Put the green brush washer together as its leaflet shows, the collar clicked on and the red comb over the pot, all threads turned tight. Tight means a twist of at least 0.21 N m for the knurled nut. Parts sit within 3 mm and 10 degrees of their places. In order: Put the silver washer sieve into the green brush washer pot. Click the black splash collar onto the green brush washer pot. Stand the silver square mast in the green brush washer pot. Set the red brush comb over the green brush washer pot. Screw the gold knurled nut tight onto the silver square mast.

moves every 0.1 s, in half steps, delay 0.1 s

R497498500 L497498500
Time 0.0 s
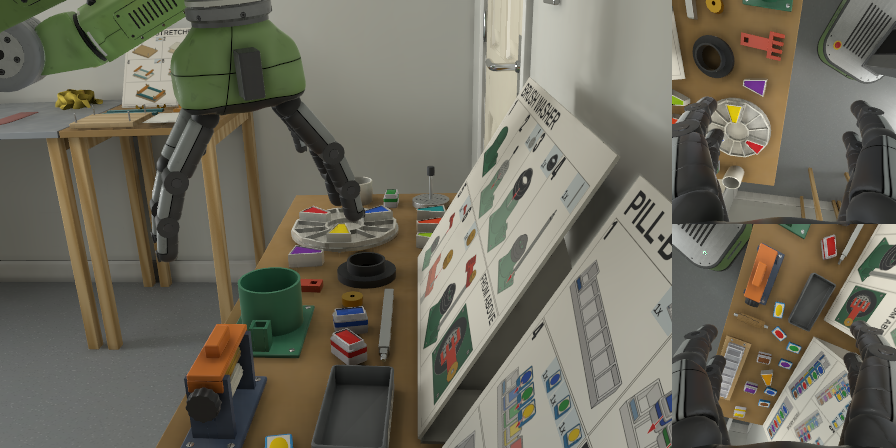C520 R483543374503600507595495532126t518426647i518574647m482574647r482426647e406498379 L468554482503600496400503501126t518574647i518426647m482426647r482574647e393516475

L504502501
L516506502e518498503
L529510504e529498504
L538514505e536502504
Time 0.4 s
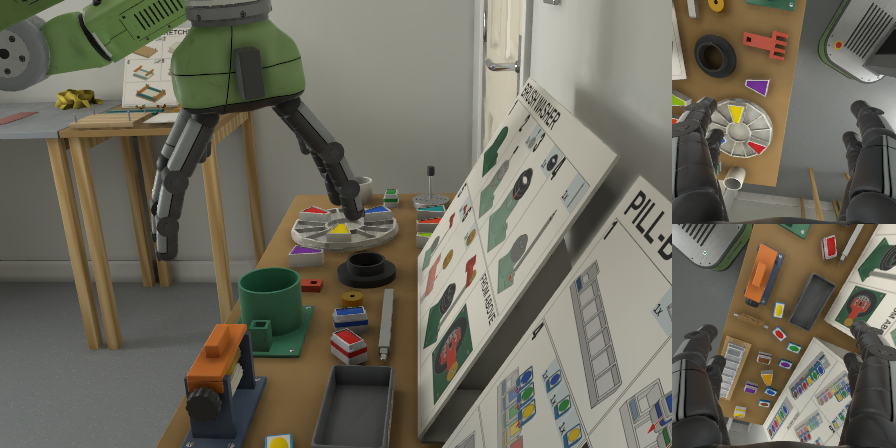C520 R483543374503600507595495532126t518426647i518574647m482574647r482426647e406497379 L472555483503600496400503501126t518574647i518426647m482426647r482574647e397516475

L538516505
L529510504
R497498498 L516504502
hold
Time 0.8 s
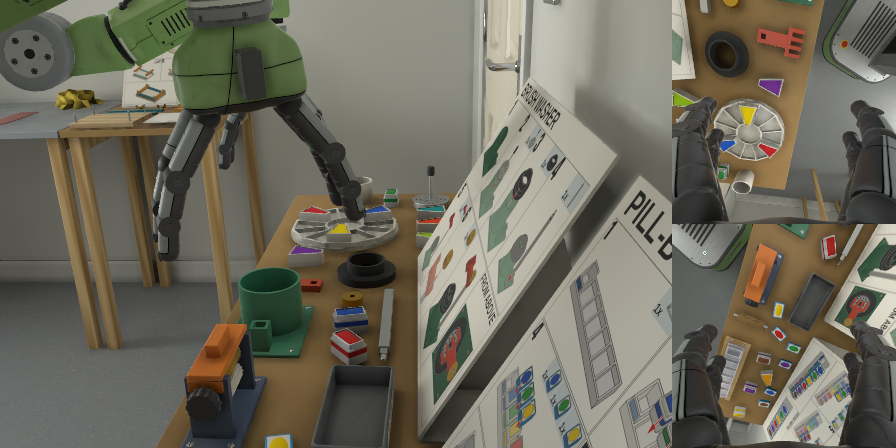C520 R483543374503600507595495532126t518426647i518574647m482574647r482426647e406498379 L478558484503600496400503501126t518574647i518426647m482426647r482574647e403517476

hold
R496498499
hold
hold
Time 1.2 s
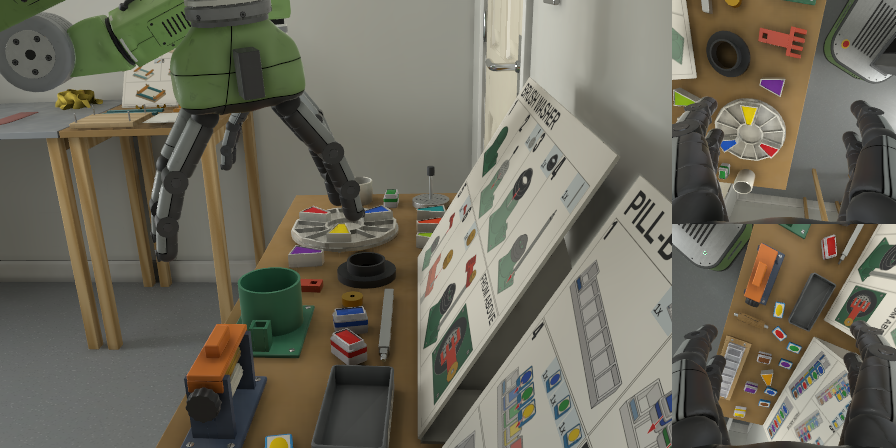C520 R483543374503600507595495532126t518426647i518574647m482574647r482426647e406498379 L478558483503600496400503501126t518574647i518426647m482426647r482574647e403517476

L497498498
L496496499
L496496499
hold
hold
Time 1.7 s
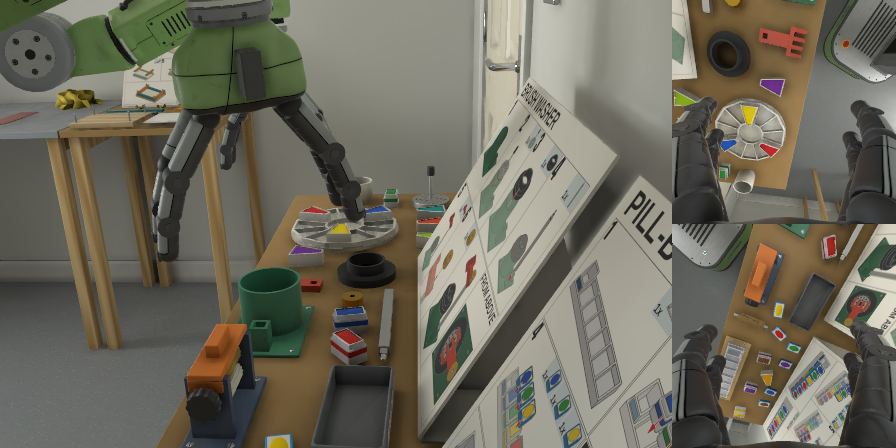C520 R483543374503600507595495532126t518426647i518574647m482574647r482426647e406498379 L478558483503600496400503501126t518574647i518426647m482426647r482574647e403517476

hold
R498500496498498499500
R498504489494494498500
R498510476485490497500
R499514464479484495500
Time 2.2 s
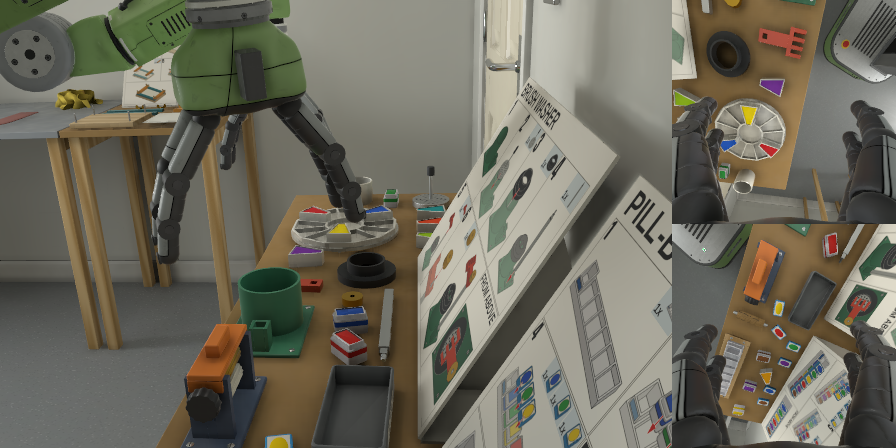C520 R483544373504600504594495535126t518426647i518574647m482574647r482426647e406498380 L478558483503600496400503501126t518574647i518426647m482426647r482574647e403517476

R500516456472478494500
R503516445465472494500
R505514435455466494500
R506508427448460497500
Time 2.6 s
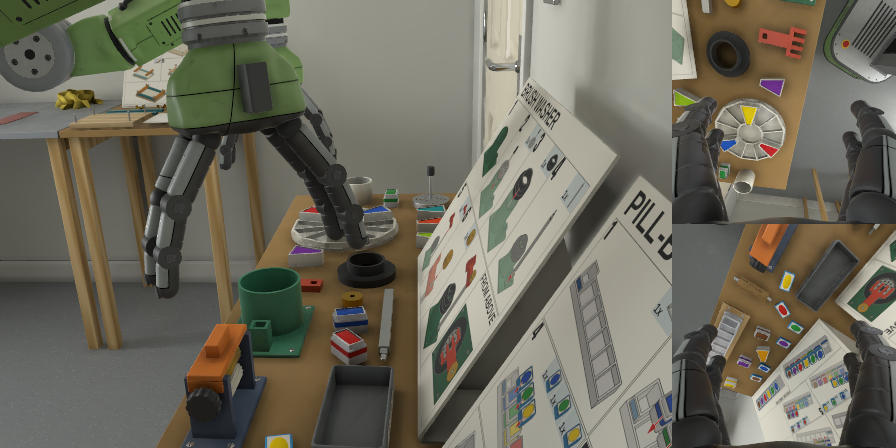C520 R484548362508598483586501551126t518426647i518574647m482574647r482426647e403502381 L478558483503600496400503501126t518574647i518426647m482426647r482574647e403517476

R508498421441456499500
R511486419433450503500e473522513
R514474423425444508500e469522515 Le500500500
R519456432419438513500e465526514
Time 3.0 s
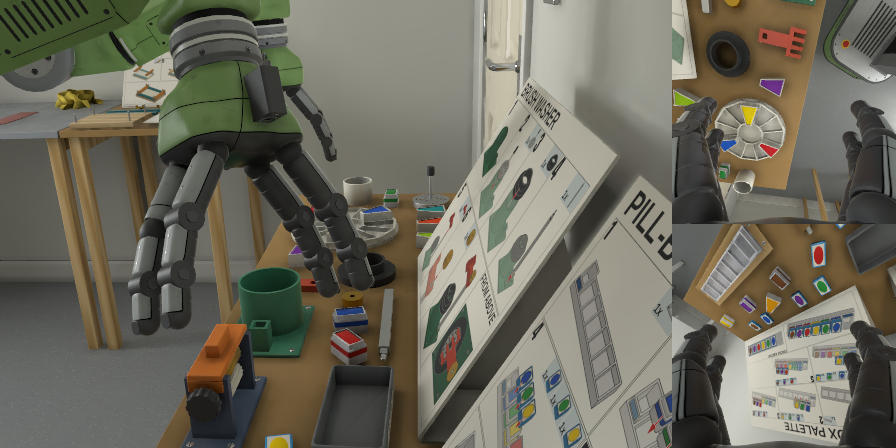C520 R487546345519583448564530570126t518426647i518574647m482574647r482426647e398507383 L478558483503600496400503501126t518574647i518426647m482426647r482574647e402517476

R523442445413436518500e463530513 Le503504500
R529428464405434525500
R533418489398432532500
R537412517391434537500
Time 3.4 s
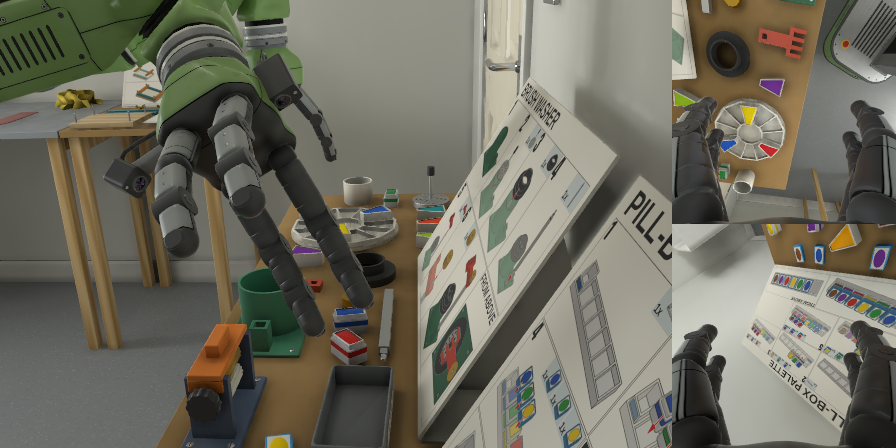C520 R493533334540545420523579556126t518426647i518574647m482574647r482426647e390513386 L478558483503600496400503501126t518574647i518426647m482426647r482574647e403517476

R539416548388436542500
R541430577384438544500
R539450600384438544500
R537468613389440538500
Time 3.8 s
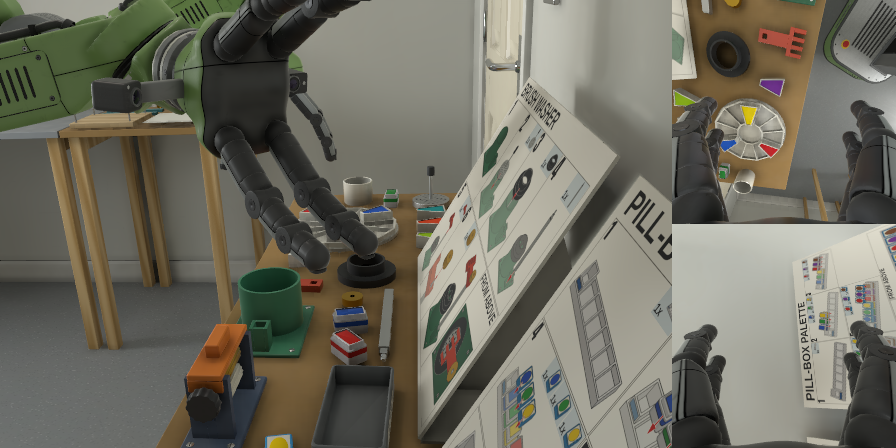C520 R503516345570500428481597482126t518426647i518574647m482574647r482426647e381518388 L478558483503600496400503501126t518574647i518426647m482426647r482574647e403517476

R531466604405444525500
R527462582426448513500
R523462561444452509500
R514480549452454515500
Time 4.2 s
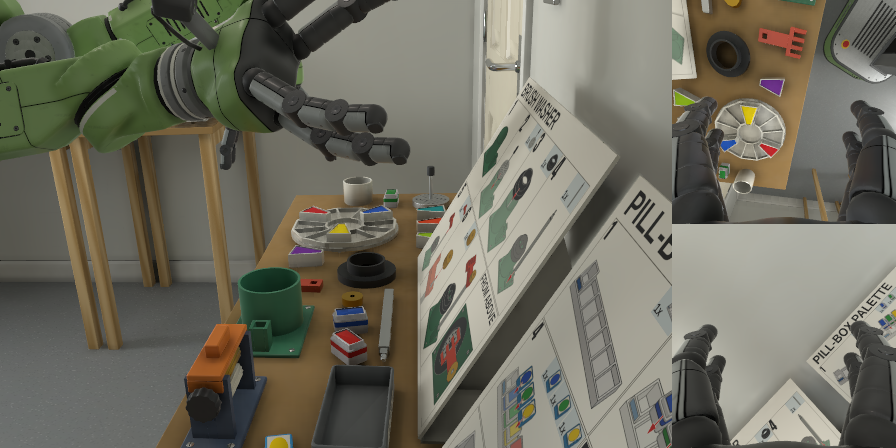C520 R511508366592480466485562423126t518426647i518574647m482574647r482426647e376521387 L478558483503600496400503501126t518574647i518426647m482426647r482574647e403517476

R505498541455458522500
R495522534457462528500
R489538522461466533500e491478486
R481552506463472537500e491510486 Le502500501
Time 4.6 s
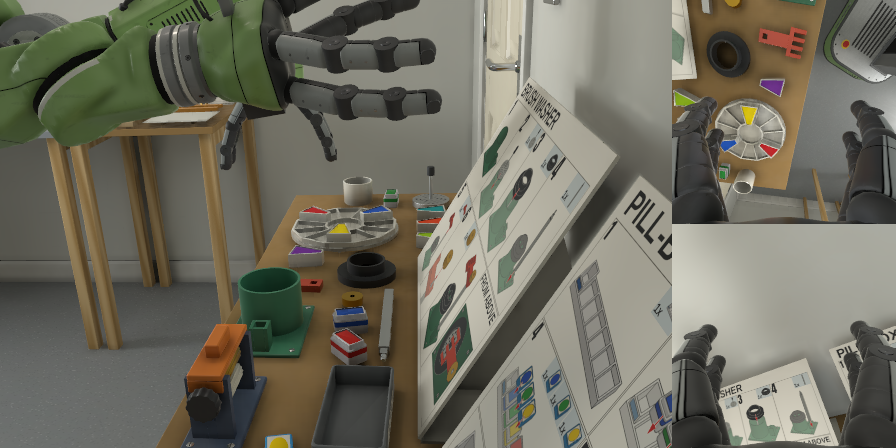C520 R513510375600492498501534406126t518426647i518574647m482574647r482426647e373516384 L478558483503600496400503501126t518574647i518426647m482426647r482574647e403517476

R474562481468482544500e493510485
R469560460476488544500e496498485
R466552445484496543500e499490484
R458550435488502543500e499492484
